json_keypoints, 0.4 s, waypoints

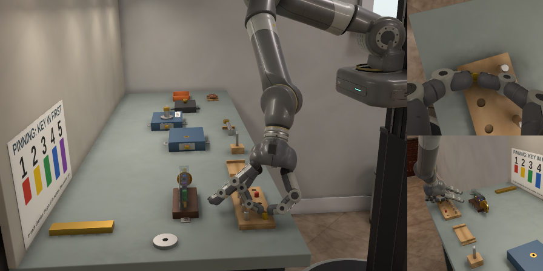R 533 390 31, 27 47 -84, 91 -42 6, 5, tips 0 -15 158, 30 121 160, 0 13 161, -30 125 156. Base. Camera 791 1256 504, -13 -95 -30, -99 14 -3
{"arm": {"points": [500.2, 334.0, 131.9, 521.4, 395.3, 30.2, 544.4, 384.7, 31.8], "thumb": [0.0, -15.5, 158.3], "index": [30.3, 120.9, 160.4], "middle": [0.0, 13.3, 160.8], "ring": [-30.3, 124.9, 156.5]}, "base": [0.0, 0.0, 0.000]}

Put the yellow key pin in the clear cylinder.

{"arm": {"points": [500.0, 333.9, 137.6, 522.8, 394.5, 35.9, 542.7, 385.3, 37.3], "thumb": [0.0, -15.5, 157.3], "index": [30.3, 119.7, 161.6], "middle": [0.0, 10.3, 158.8], "ring": [-30.3, 117.7, 162.7]}}
